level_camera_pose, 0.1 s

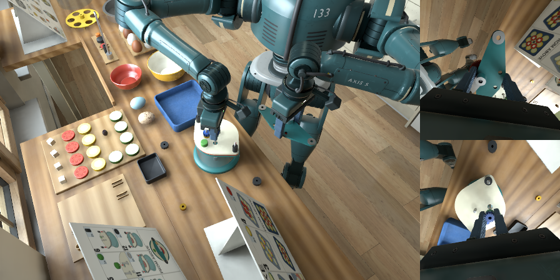R -5 713 556, -1 100 0, -28 0 -96, 19. L 181 628 508, 1 100 0, -73 1 -68, 59. Base. Camera 869, -2 80 60, 100 3 0
R499678389499600500472500404019 L545657377501600500427501432059 B500500500

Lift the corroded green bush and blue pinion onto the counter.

R496671387500600500471500404017 L545657377501600500427501432054
